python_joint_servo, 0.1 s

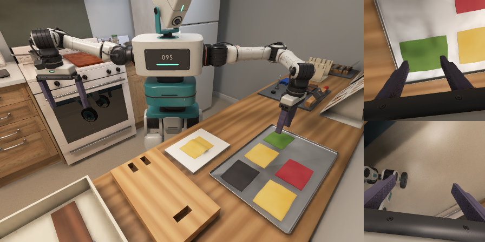R joints 15 104 1 120 110 -97 30, 317 -409 197, 0 0 -100, 0 -100 0, 128. L joints 92 103 -92 110 -90 90 -132, 300 528 73, 0 0 -100, 65 -76 0, 72. Torso joints 330. Base. Camera 1004 86 565, -84 -2 -55, -2 100 -1
right.servo_j([0.259, 1.820, 0.023, 2.102, 1.926, -1.689, 0.521])
right.gripper.move(0.128)
left.servo_j([1.603, 1.798, -1.606, 1.927, -1.576, 1.570, -2.310])
left.gripper.move(0.072)
torso.move(0.330)
base.move(0.000, 0.000, 0.000)

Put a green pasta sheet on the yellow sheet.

right.servo_j([0.257, 1.821, 0.024, 2.102, 1.927, -1.688, 0.522])
left.servo_j([1.589, 1.797, -1.621, 1.927, -1.584, 1.543, -2.310])
